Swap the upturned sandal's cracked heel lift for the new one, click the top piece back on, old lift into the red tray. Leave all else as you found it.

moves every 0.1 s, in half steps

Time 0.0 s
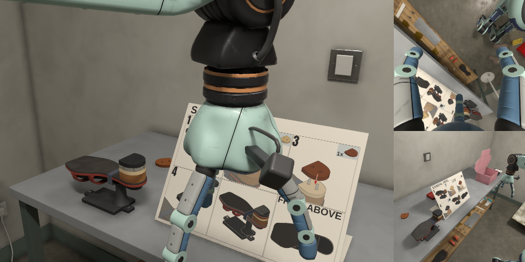C519 R508560335500600501403499524142t500418647i571541647m429541647e432499293

hold
R500496500
R500486500e500486498
R500474500e501472496
R500462500e501462496
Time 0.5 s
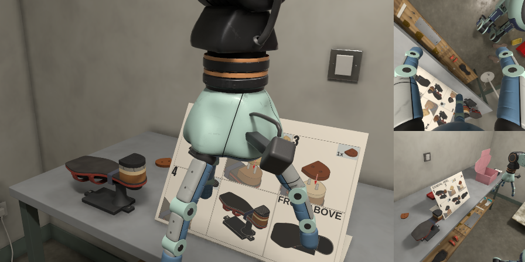C519 R508556335500600501403499524142t500418647i571541647m429541647e432496292

R500452500e503460496
R500446500e502460498
R500454500e502462498
R500460500e502462498
R502462502e500460498
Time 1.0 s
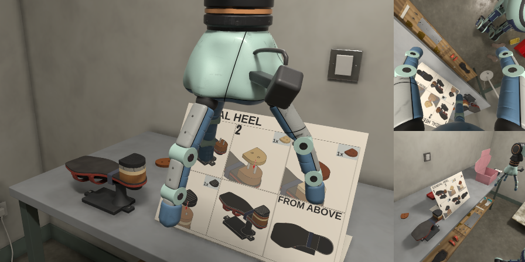C519 R508543335500600501403500524142t500418647i571541647m429541647e432485292

R502460502e500458498
R500458500e500456498
R500454500e500454498
R500458502e500454498
R500460502502500500500e500452498
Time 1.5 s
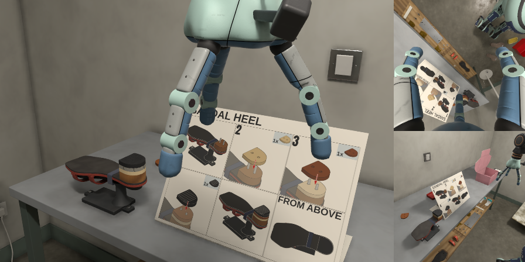C519 R508532335500600501403499523142t500418647i571541647m429541647e433473292

R500458500e498450498
R500458500e500450498
R500462500e500450498
R500472500498500500500e500450498
R500486500e502464498
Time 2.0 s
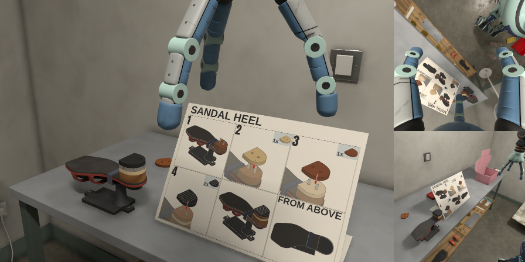C519 R508522335500600501403499524142t500418647i571541647m429541647e433460291

hold
hold
hold
hold
hold
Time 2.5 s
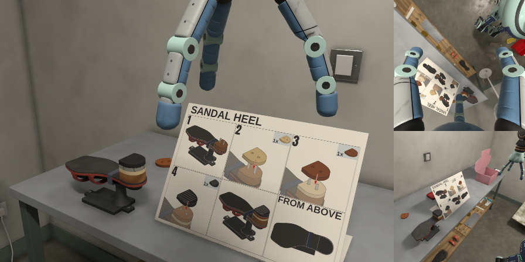C519 R508522334500600501403499524142t500418647i571541647m429541647e433458291

R502500502 B502500500
B507499500
B516497500
B527496500
B537494500
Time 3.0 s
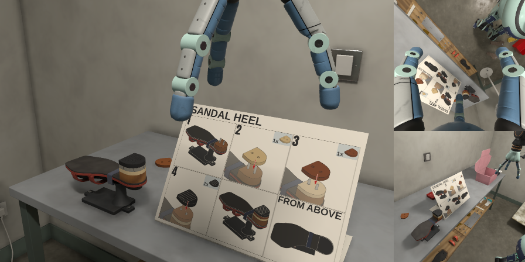C519 R511522342500600501403499524142t500418647i571541647m429541647e435458297

B544493500
B551492500
B558491500
B562490500
B565490500
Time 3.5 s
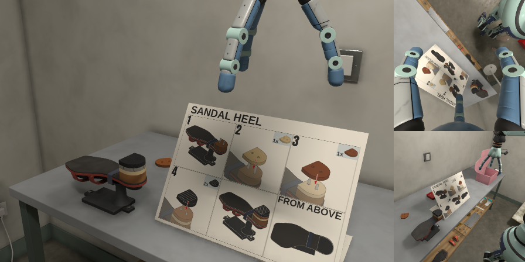C519 R523522371500600501403499524142t500418647i571541647m429541647e446458324

B566490500
B567490500
B566490500
B564490500
B562490500
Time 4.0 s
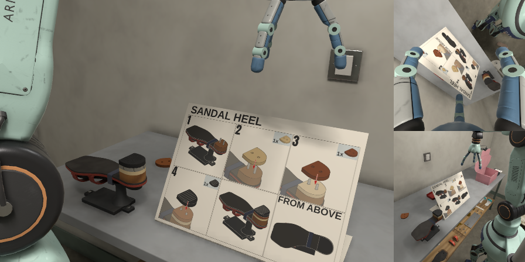C519 R537522404500600501403499524142t500418647i571541647m429541647e460458357

B556491500
B548492500
B540494500
B532495500
B524496500
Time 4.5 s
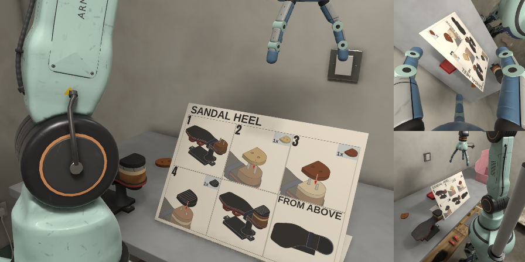C519 R546522426500600501403499524142t500418647i571541647m429541647e470458381

B514498500
hold
hold
hold
hold
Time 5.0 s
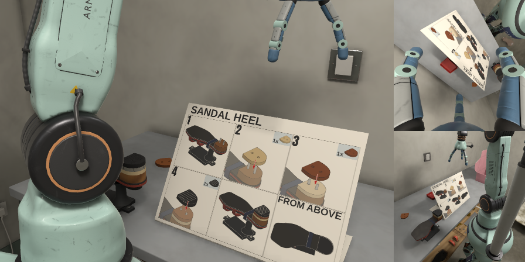C519 R546522427500600501403499524142t500418647i571541647m429541647e471458384

hold
hold
hold
R481510503500496500500t500502500i498499500m502499500
R462522510500492500500t500512500i490494500m510494500
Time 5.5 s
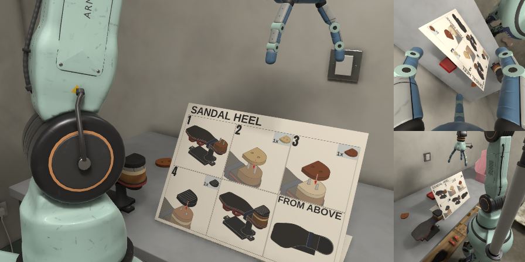C519 R544524428500600501402499522142t500420647i569540647m431540647e470458383

R434536520500486500500i490494500m510494500
R411548527500480500500t500510499i491495499m509495499
R399556527500478500500t500506499i491495499m509495499
R395560528500478500500t500505500i490495500m510495500
R396558529500478500500t500505500i495497500m505497500
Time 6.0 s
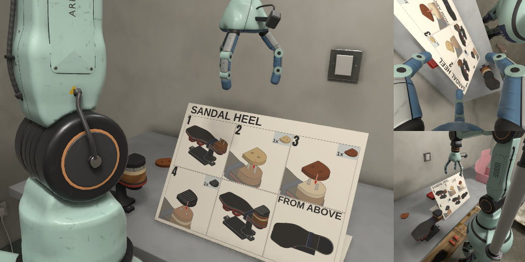C519 R519538435501600500400501503108t500435646i552530647m448530647e459456377

R398558529502476502500t500507500i495497500m505497500
R396558531502476502500i500499500m501500500
R396558531502478502500t500504501i488493500m512493500
R396558531502478502500t500501500i499499500m501499500
R396560531502478500500t500502500i496498500m504498500
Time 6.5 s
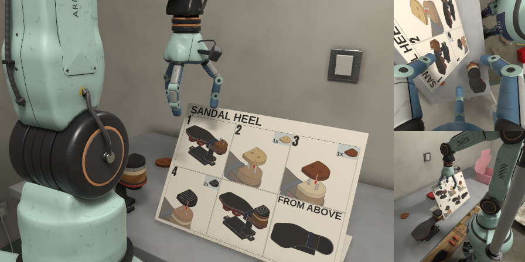C519 R491554443501600500402501482094t500442647i546526647m454527647e456456372

R396558531500478500500i504503500m496502500
R396558531500478502500i503502500
R402560534501476504500
R408560535501476504500
R431548528502478502500
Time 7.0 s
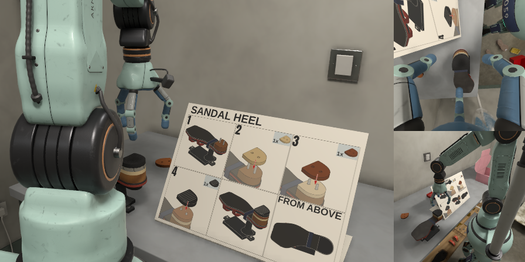C519 R465570452501600499408500461097t500443647i549528647m451528647e459456380

R456536524502482502500
R480520513
hold
hold
R502498500500500500500
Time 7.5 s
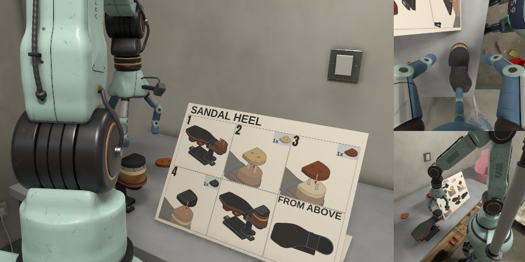C519 R461573454500600500410500456097t500443647i549528647m451528647e459457385

hold
hold
R502520498t500507500i495497500m505497500
R503542496t500513500i490494500m510494500
R503562496i490494500m510494500
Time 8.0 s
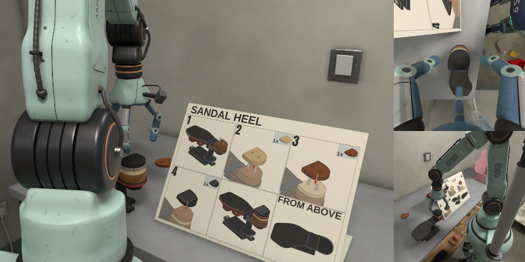C519 R461579453500600500410500456081t500452647i543525647m458524647e459458388

R502570498500498500500i494497500m505497500
R502560498t500508499i490494498m511494498
R500542498t500504500i496498500m504498500
R500526498t500509499i489493498m511494498
R500516500t500500501i501500501m499501501
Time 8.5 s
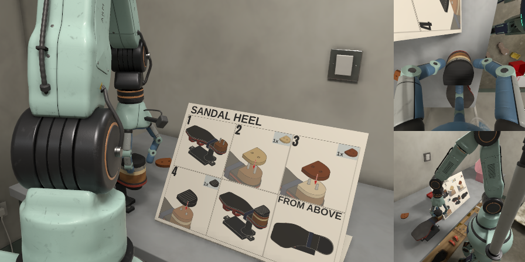C519 R462592453500600500411500455057t500463646i531518646m469518646e460461399

hold
R500502500i504503501m496502501
Rt500507500i495497500m505497500
Rt500513500i489494500m510494500
Rm510494500
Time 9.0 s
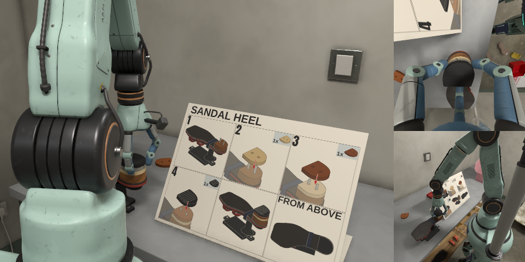C519 R462592453500600500411500455053t500467648i530517647m470518647e460461400

Rt500508497i491495497m510494497
Rt500519491i477486488m524486488
Rt500529485i465480478m535479478
Rt500530486i465480479m535479478
R500494500
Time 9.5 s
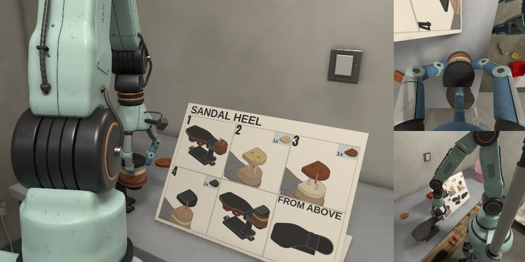C519 R462593453500600500411500455050t500468646i529516646m471517646e460461400

R500488500
R500482500i465481480
R500478500
R500470500
R500466500
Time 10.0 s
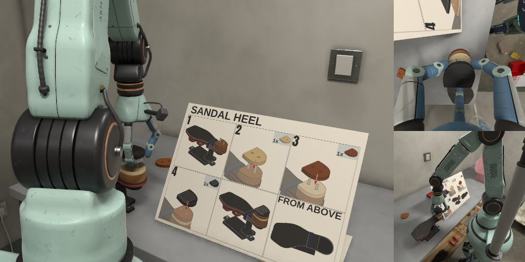C519 R462587453500600500411500455050t500468646i529516646m471517646e459460395

R500478500
R500492500
hold
hold
R496498512500488500500
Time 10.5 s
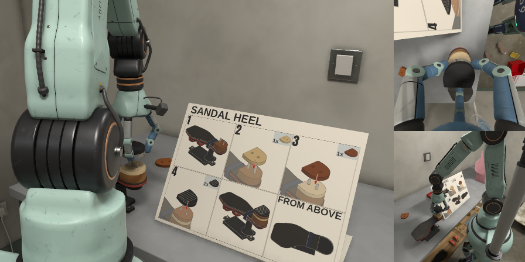C519 R462584453500600500411500454050t500468646i529516646m471517646e459459393

R494496527500472500500
R490492549500456500500
R487492569500450500500
R483502586500468500500
R479516596500488500500
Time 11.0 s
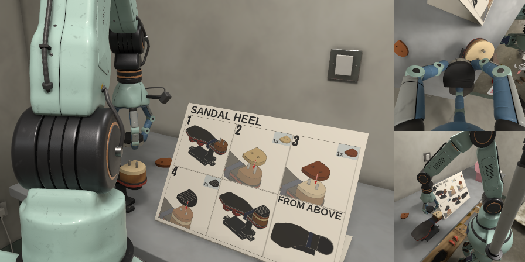C519 R458584471500600500431500428050t500468646i529516646m471517646e459463403

R482540592
R490564577
R508582566i464482480m534478479
R524592558
R527586547
